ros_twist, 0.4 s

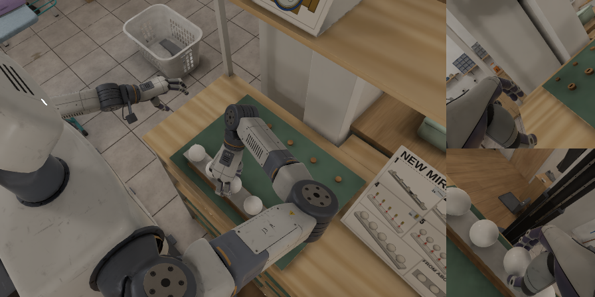R 371 6 95, 0 0 -100, -96 -26 0, 47, tips 15 16 124, 24 78 125, 6 78 125, -10 43 56, -22 42 51. L 437 353 136, 45 -10 -88, -86 20 -47, 71, tips 15 -4 124, 23 -90 125, 6 -90 125, -10 -40 66, -21 -39 60. Base. Camera 135 -373 1022, 27 45 -85, 74 -67 -12

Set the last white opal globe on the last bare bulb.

right_twist: {linear: {x: 0.000, y: 0.000, z: -0.026}, angular: {x: 0.00, y: 0.00, z: 0.00}}
right_gripper: {position: 0.032}
right_thumb: {thumb_x: 0.000, thumb_y: 0.000, thumb_z: 0.000}
right_index: {index_x: 0.000, index_y: 0.000, index_z: 0.000}
right_middle: {middle_x: 0.000, middle_y: 0.000, middle_z: 0.000}
right_ring: {ring_x: 0.000, ring_y: 0.000, ring_z: 0.000}
right_little: {little_x: 0.000, little_y: 0.000, little_z: 0.000}
left_twist: {linear: {x: 0.000, y: 0.000, z: 0.000}, angular: {x: 0.00, y: 0.00, z: 0.00}}
left_gripper: {position: 0.071}
left_thumb: {thumb_x: 0.000, thumb_y: 0.000, thumb_z: 0.000}
left_index: {index_x: 0.000, index_y: 0.000, index_z: 0.000}
left_middle: {middle_x: 0.000, middle_y: 0.000, middle_z: 0.000}
left_ring: {ring_x: 0.000, ring_y: 0.000, ring_z: 0.000}
left_little: {little_x: 0.000, little_y: 0.000, little_z: 0.000}
cmd_vel: {linear: {x: 0.000, y: 0.000}, angular: {z: 0.000}}
